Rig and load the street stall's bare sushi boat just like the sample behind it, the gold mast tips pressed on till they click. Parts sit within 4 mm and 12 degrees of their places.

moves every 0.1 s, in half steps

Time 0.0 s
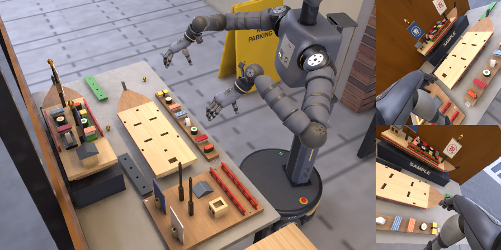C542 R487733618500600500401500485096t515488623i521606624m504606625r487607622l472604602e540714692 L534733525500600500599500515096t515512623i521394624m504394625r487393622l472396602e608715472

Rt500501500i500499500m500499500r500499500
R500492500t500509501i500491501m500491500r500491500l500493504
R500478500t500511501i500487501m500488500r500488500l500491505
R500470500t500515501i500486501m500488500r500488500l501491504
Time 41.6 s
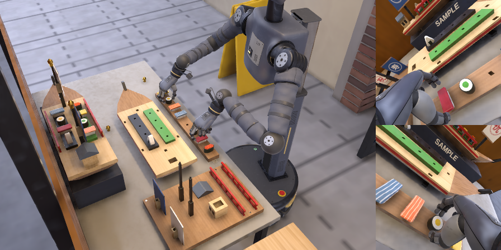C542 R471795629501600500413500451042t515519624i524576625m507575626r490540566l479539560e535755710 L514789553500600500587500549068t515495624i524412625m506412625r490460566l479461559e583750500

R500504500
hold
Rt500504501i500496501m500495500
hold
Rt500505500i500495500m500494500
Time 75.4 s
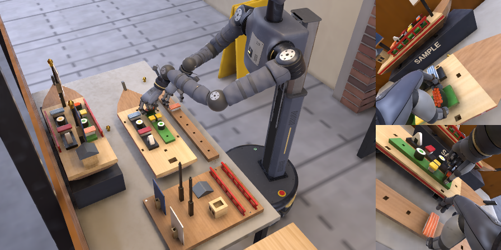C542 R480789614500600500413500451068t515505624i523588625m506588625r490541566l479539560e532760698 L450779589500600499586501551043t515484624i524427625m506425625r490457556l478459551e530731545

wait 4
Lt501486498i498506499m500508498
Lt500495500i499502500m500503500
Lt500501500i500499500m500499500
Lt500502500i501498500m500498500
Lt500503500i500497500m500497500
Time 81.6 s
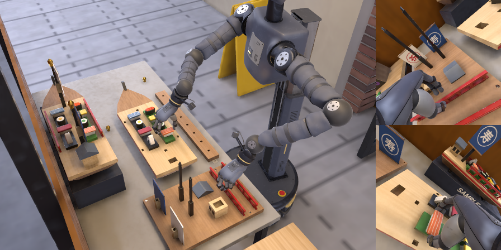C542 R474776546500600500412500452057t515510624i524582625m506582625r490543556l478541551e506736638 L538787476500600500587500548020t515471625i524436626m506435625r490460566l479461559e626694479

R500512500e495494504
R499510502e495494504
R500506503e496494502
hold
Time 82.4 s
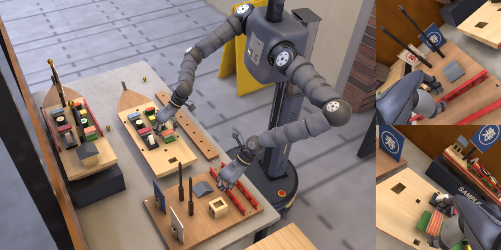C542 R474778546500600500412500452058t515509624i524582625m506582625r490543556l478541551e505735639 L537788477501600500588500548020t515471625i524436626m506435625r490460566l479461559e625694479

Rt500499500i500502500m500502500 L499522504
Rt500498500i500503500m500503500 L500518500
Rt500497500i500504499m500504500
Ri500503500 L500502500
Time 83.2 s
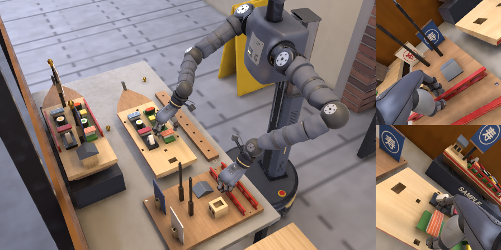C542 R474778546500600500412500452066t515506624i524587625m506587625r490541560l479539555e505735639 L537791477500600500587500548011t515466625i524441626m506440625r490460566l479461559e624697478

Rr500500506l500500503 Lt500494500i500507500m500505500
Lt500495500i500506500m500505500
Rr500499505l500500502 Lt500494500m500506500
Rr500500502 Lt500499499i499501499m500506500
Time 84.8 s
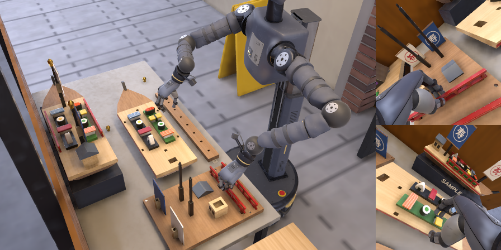C542 R475760574500600500410499457037t515520624i524572625m506572625r490540566l479539560e497730662 L537788477501600500587500549003t515463625i524445626m506444625r490460558l479460553e625695479

R506480606501506498500i500496500m500495500e498492597 L478440508r500499499l500499499
R505486608500506500500t500503500e507494599 L456436517
R506496609501506498500t500502500e514498602 L434438527
R505502608501506498500t500507499i499496499m500497499r500500498l500500498e523498604 L419440536r500499499l500499499
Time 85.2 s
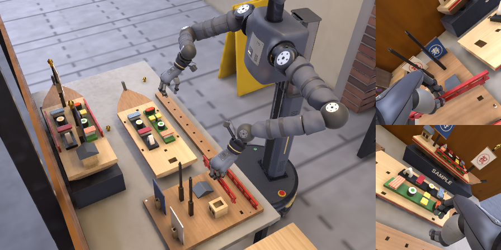C542 R477758597500600500408500461031t515523624i524569625m506569625r490540566l479539560e499728684 L526774481500600500587500548003t514463625i524445626m506444625r490459557l479460552e623696478

R505508608501506498500t500501500i500499500m500499500r499500500l501500500e530494605 L412444538
R505512608501506498500i500501500m500501500l500500501 L411446537
R506516606500506500500r500500501l500500501 L411448537r500499499l500499500
R506520606500506500500i500501500 L411448537
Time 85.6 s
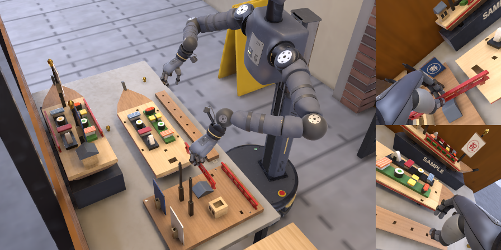C542 R478760618500600500406500465030t515524624i524569625m506569625r490540566l479539560e507727707 L509764489501600500587499548003t514463625i524445626m506444625r490459557l478459551e608708477

R506524606501506498500 L412448541e405534508
R506528603501504498500 L412450541e402522512
R507530602500504500500 L413452544
R507532599500506500500 L413454546
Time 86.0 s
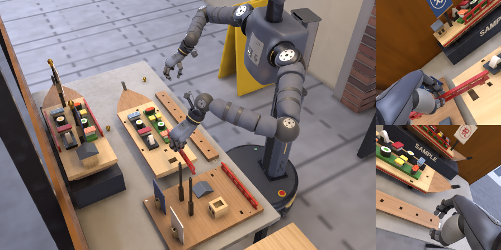C542 R480767643500600500405500469030t515524624i524569625m506570625r490540566l479539560e522720728 L487751499501600500587499548003t514463625i524445626m506444625r490458556l478458551e586714480

R505530595500506500500 L414456549
R503526578500504500500 L414460555
R503520558500504500500 L416462559
R501512534 L418466563
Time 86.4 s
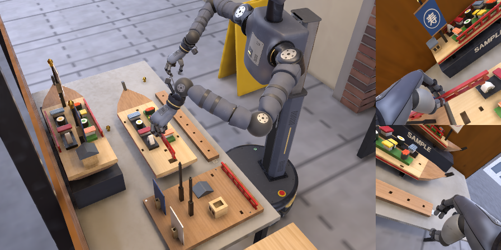C542 R481772658500600500404500472030t515524624i524569625m506570625r490540566l479539560e535710739 L471744510501600500587499548003t514463625i524445626m506444625r490458556l478458551e564715489

R500504513 L420472567e415484553
L422478571e418482560
R500500500 L425482576e424484565
L433490577e433488567
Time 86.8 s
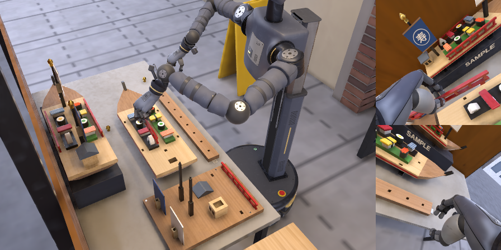C542 R481772659500600500404500472030t515524624i524569625m506570625r490540566l479539560e536709740 L454739526501600500587499548003t514463625i524445626m506444625r490458556l478458551e545711502

L441498573e441488566
L447510565500500503500
L453522557
L459538552
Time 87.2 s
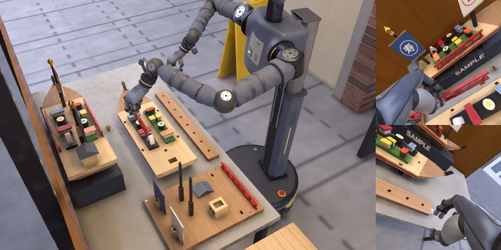C542 R481772660500600500404500472030t515524624i524569625m506570625r490540566l479539560e536708740 L441741542500600500587500548003t514463625i524445626m506444625r490458556l478458551e534710516

L463552547
L469566539
L475576529
L482584519
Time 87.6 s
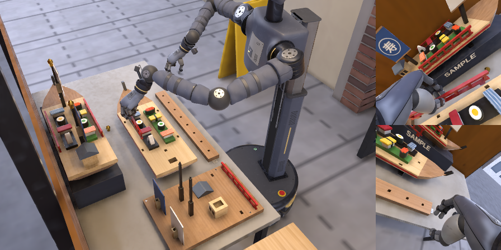C542 R481772660500600500404500472030t515524624i524569625m506570625r490540566l479539560e536708740 L434757550500600500588500548003t514463625i524445626m506444625r490458556l478458551e530715527

L489590514
L494582508e500528520
L498562503
L499534502
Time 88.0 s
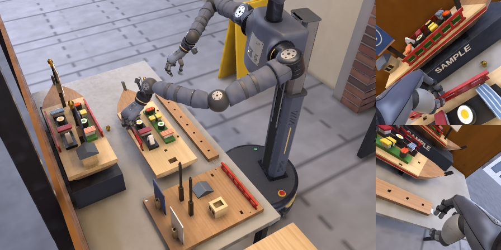C542 R481772659500600500404500472030t515524624i524569625m506570625r490540566l479539560e536708740 L433771551500600500588500548003t514463625i524446626m506444625r490458556l478458551e530721532

L502514501
hold
hold
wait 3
L501498498
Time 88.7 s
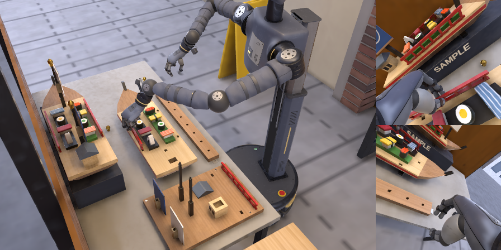C542 R481772660500600500404500472030t515524624i524569625m506570625r490540566l479539560e536708740 L433773551500600500588500548003t514463625i524446626m506444625r490458556l478458551e530722532

hold
L501500498
hold
hold
L500500500502494504500
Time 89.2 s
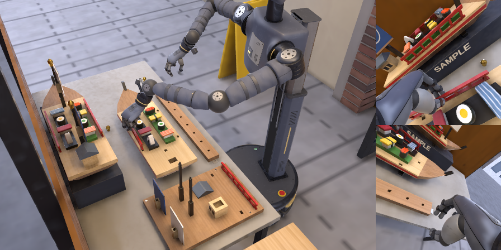C542 R481772660500600500404500472030t515524624i524569625m506570625r490540566l479539560e536708740 L433773551499600500587500549003t514463625i524446626m506444625r490458556l478458551e530722532

L502502501505488506500
L502504501505492506500
L500506500
L500508500500500500500
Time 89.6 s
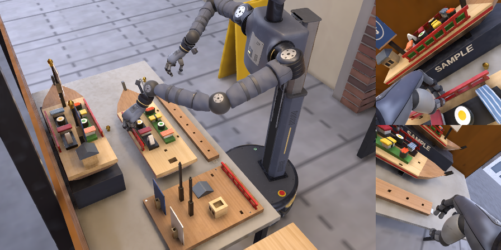C542 R481772659500600500404500472030t515524624i524569625m506570625r490540566l479539560e536708740 L433774551496600503585502553003t514463625i524446626m506444625r490458556l478458551e531724531

L500510500
L502510501
L502510501
hold
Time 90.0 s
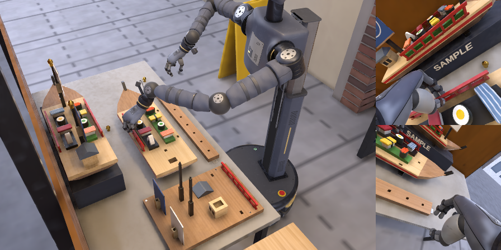C542 R481772660500600500404500472030t515524624i524569625m506570625r490540566l479539560e536708740 L433777552496600503585502553003t514463625i524445626m506444625r490458556l478458551e531725532

hold
hold
L500506500
L500510500
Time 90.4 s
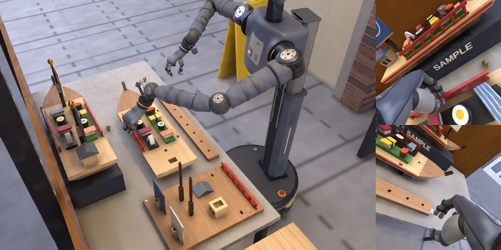C542 R481772660500600500404500472030t515524624i524569625m506570625r490540566l479539560e536708740 L433777552496600503585502553003t514463625i524445626m506444625r490458556l478458551e531725532

L501510498
L500506497t502488496i498507497m500504498r500499500
Lt501496499i500502499m500501499
Lt500501500i500499500m500499500r500501500
Lt500502500i500498500m500498500r500501500
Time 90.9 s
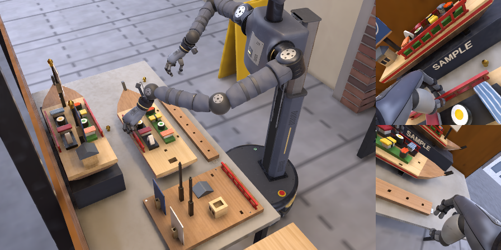C542 R481772660500600500404500472030t515524624i524569625m506570625r490540566l479539560e536708740 L433778551496600503585502553004t515464625i524445626m506444625r490457556l478458551e531726532

Lt500503500i499497500m500497500
Lt500504500i500496500m500496500
Lt500504500i500494500m500496500r500500503l501502502
Lt500502499r500501504l500501503
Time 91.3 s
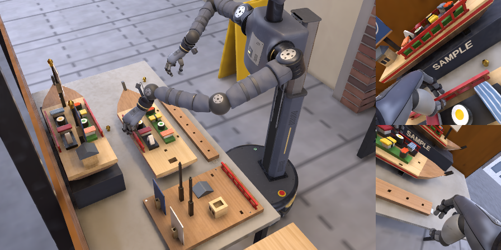C542 R481772660500600500404500472030t515524624i524569625m506570625r490540566l479539560e536708740 L433779551496600503585502553013t514468625i524440626m506439625r490458557l478458551e531726532

Li500498499r500501508l500501504
Ll500501503
L502496501l501503504
L502476501r500500502l501502503
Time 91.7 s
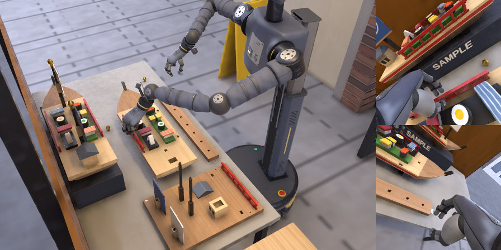C542 R481772660500600500404500472030t515524624i524569625m506570625r490540566l479539560e536708740 L433779551496600503585502553015t515468624i524438625m506438625r491460564l478460556e531726532

L504456498
L520448488l500500501
L541450476t500502500i500497500m500498500l500500501
L564464464e539496421
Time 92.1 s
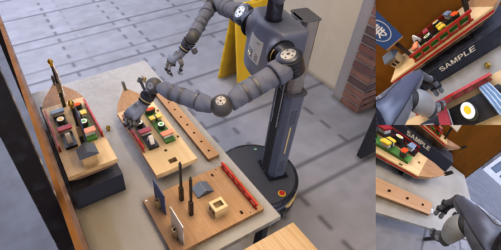C542 R481773660500600500404500472030t515524624i524569625m506570625r490540566l479539560e536708740 L436769550496600502585502553015t515468624i524438625m506438625r491460565l479462558e534724524

L582480453500502497500i500498500m500498500l500499501e553504412
L592494447e569512412
L595502447e574512418
L596508445
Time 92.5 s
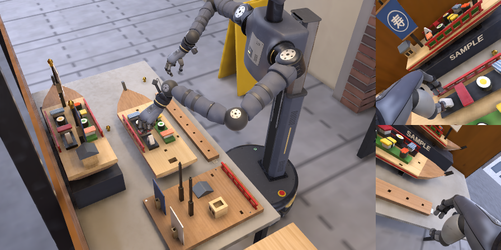C542 R481772659500600500404500472030t515524624i524569625m506570625r490540566l479539560e536708740 L454765539496600502585502552020t514470624i524436625m506436625r491460565l479461559e547725506

L596510445500502497500
L596510445
L596512445
L597512447500502497500
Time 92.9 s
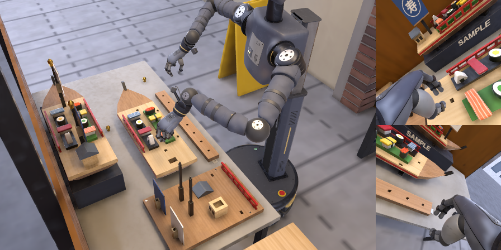C542 R481772659500600500404500472030t515524624i524569625m506570625r490540566l479539560e536709740 L477768526497600502586502552020t514470624i524436625m506436625r491460565l479461559e567726491

L595512447e595476450
L595512447
L595512447500500497500
L595512447
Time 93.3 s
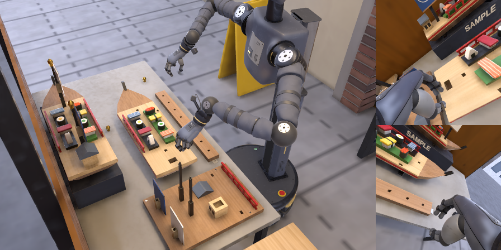C542 R481772659500600500404500472030t515524624i524569625m506570625r490540566l479539560e536708740 L498770514498600501586501551020t514470624i524436625m506436625r491460565l479461559e588720481

L593512446500502497500
L595514447
L595514447
L595516447
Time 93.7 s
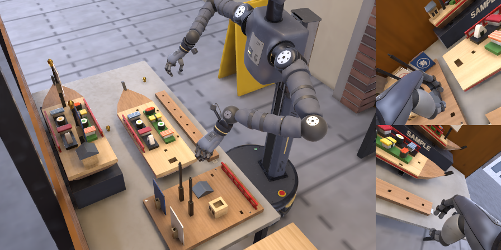C542 R481772659500600500404500472030t515524624i524569625m506570625r490540566l479539560e536708740 L516773504499600501587501550020t514470624i524436625m506436625r491460565l479461559e611708477

L593518446498502499500
L592520447
L591524449
L585532452
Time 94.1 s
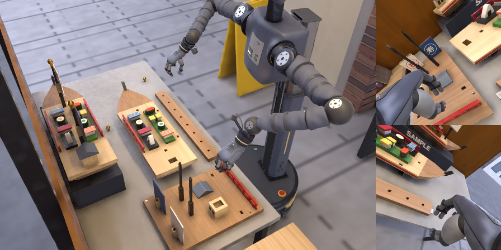C542 R481772659500600500404500472030t515524624i524569625m506570625r490540566l479539560e536708740 L539778490499600500587501549020t514470624i524436625m506436625r491460565l479461559e628690480

L574536457501502498500
L551538471
L525536484
L509522495498500499500
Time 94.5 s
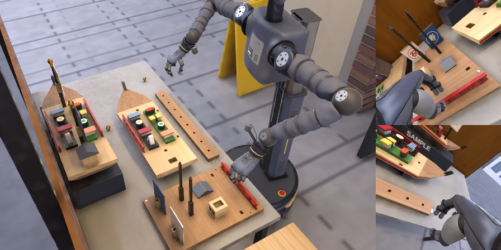C542 R481772659500600500404500472030t515524624i524569625m506570625r490540566l479539560e536708740 L551786484500600501588500548020t514470624i524436625m506436625r491460565l479461559e632685481

hold
hold
hold
L500500500
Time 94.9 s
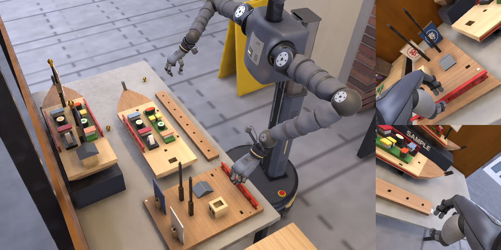C542 R481772660500600500404500472030t515524624i524569625m506570625r490540566l479539560e536708740 L551786484500600500588500548020t514470624i524436625m506436625r491460565l479461559e632685481

hold
L498502499
hold
hold
hold
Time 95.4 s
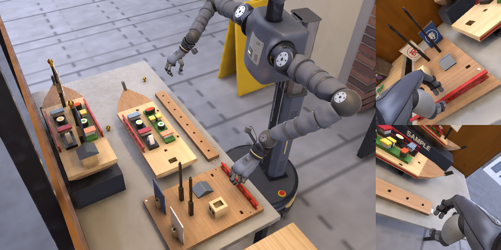C542 R481772659500600500404500472030t515524624i524569625m506570625r490540566l479539560e536708740 L551787483500600500587500548020t514470624i524436625m506436625r491460565l479461559e632686481

L499510502
L498520503
L499522502
L500518500
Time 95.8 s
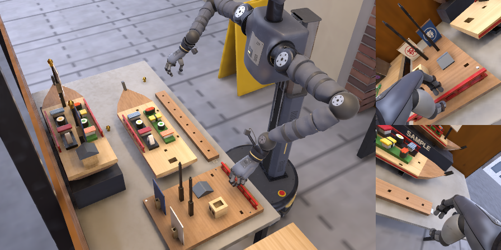C542 R481772659500600500404500472030t515524624i524569625m506570625r490540566l479539560e536708740 L551791484500600500588500548020t514470624i524436625m506436625r491460565l479461559e630688480

L500510500
hold
hold
Lt501496500i500503500m500504500
Li500504500m500505500
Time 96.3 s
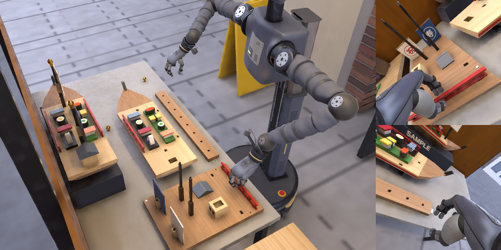C542 R481772659500600500404500472030t515524624i524569625m506570625r490540566l479539560e536708740 L551791484500600500587500548016t515469624i524437625m506438625r491460565l479461559e630689480

Lt500496500i500504500m500505500
Lt500497500i500505500m500505500
Lt500497500i500504500m500505500
Lt500497500i500505500m500505500
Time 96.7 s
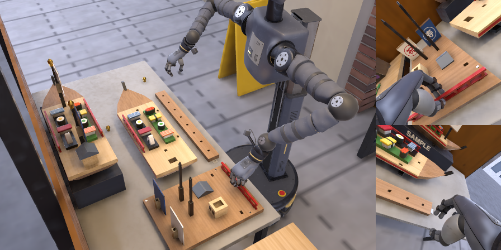C542 R481772659500600500404500472030t515524624i524569625m506570625r490540566l479539560e536708740 L551791484500600500588500548007t515465624i524442625m506443626r491460565l479461559e630689480

Lt500497500i500505500m500505500
Lt500501500i500505500m500500499
Lt500499500i500501500m500502499
Lt501493498i499502499m500503498
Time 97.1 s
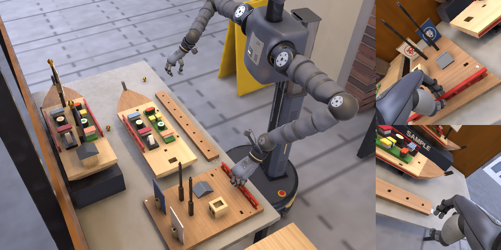C542 R481772660500600500404500472030t515524624i524569625m506570625r490540566l479539560e536708740 L551791484500600500587500548006t515466625i524445626m506445625r491460565l479461559e630689480

Lt501487496i498503498m500506498r500500497l501500497
Lt501485495i498505497m499506497
L500498500t501487496m499507497
L500482500i499506498r499500497l501500498
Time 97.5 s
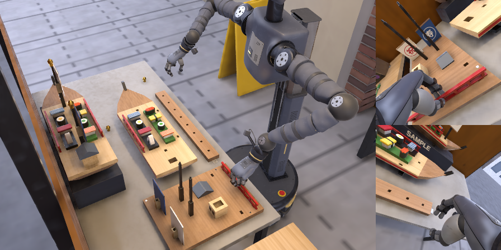C542 R481772659500600500404500472030t515524624i524569625m506570625r490540566l479539560e536708740 L551791484500600500588500548004t515464624i523445625m506445625r491460563l479461557e630689480

L499466502l500500498
L490452513r500500497l500500498e517484508
L479444524r500499497l500500498
L460446545
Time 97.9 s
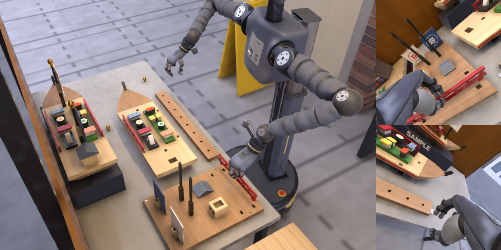C542 R481772659500600500404500472030t515524624i524569625m506570625r490540566l479539560e536708740 L548782486500600500587500548003t515464624i523445625m506446625r490460560l479461554e633685482

L445452561r500499497l500499498
L435456571
L432460574
L434464575r499499499l500499499
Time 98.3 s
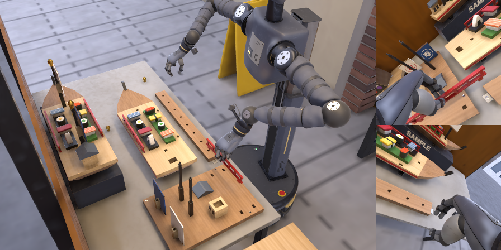C542 R481772659500600500404500472030t515524624i524569625m506570625r490540566l479539560e536708740 L533771503500600500587500548003t515464624i523445625m506446625r490459557l478460552e625695478

L434464575
L433468577
L431474578m500507497r500499499l500499499
L430480577
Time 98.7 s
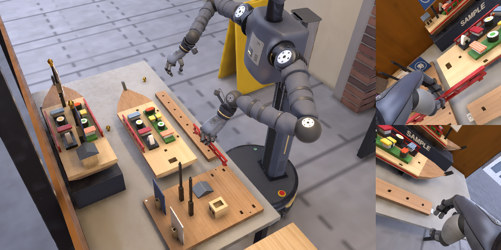C542 R481772659500600500404500472030t515524624i524569625m506570625r490540566l479539560e536708740 L521765518500600500588500548003t515464624i523445625m506446625r490458556l478459551e604712477

L430484577e379562525
L430490580e379552535
L429496582e383546546
L430502580e391540555
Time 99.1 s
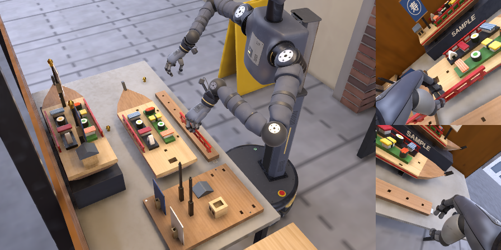C542 R481772659500600500404500472030t515524624i524569625m506570625r490540566l479539560e536708740 L503763538500600500587500548003t515464624i523445625m507446625r490457556l478458551e578724485

L430508580e399534561
L430514580e407526564
L431518578
L431520578
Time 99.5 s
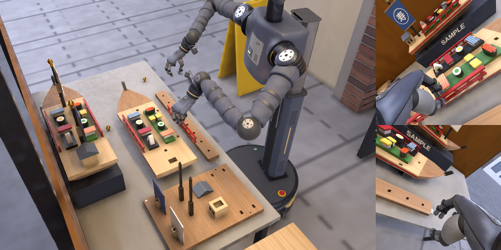C542 R481772660500600500404500472030t515524624i524569625m506570625r490540566l479539560e536709740 L490765553501600500587500548003t515464624i523445625m507446625r490457556l478458551e557731500

L433522577
L435522574
L441522566
L459524546e468504548
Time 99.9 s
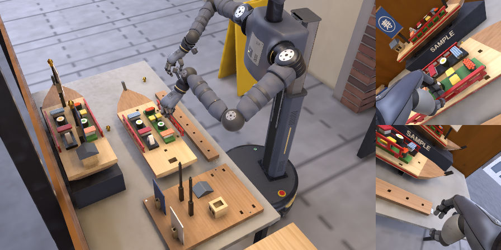C542 R481772660500600500404500472030t515524624i524569625m506570625r490540566l479539560e536709740 L474771571501600500587499548003t515464624i523445625m507446625r490457556l478458551e544734516

L476524527e484502528
L490514510
hold
Lt500488496i499505498m499508496
